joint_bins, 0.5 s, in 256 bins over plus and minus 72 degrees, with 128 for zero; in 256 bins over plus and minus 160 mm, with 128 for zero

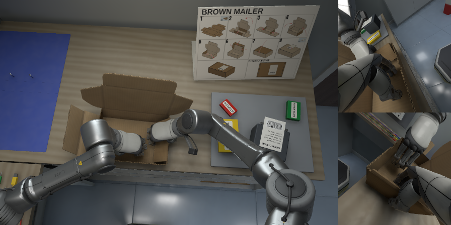R joints 61 38 -91 64 -51 41 98, 610 -78 880, -1 0 -100, -4 100 0, 23, tips 15 29 133, 25 69 132, 7 66 132, -11 75 130. L joints 37 24 -48 105 50 -83 -17, 553 41 925, -1 26 -97, -16 95 25, 50, tips 13 -18 134, 25 -84 135, 6 -84 135, -11 -85 131. Torso joints 873. Base. Camera 378 -117 1882, 33 2 -94, 6 -100 0

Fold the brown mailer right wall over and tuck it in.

128 128 128 128 128 128 128 19 128 128 129 128 128 129 128 128 128 128 127 127 125 127 125 120 125 135 123 122 128 128 128 128 128 128 128 128 128 128 128 128 128 128 128 128
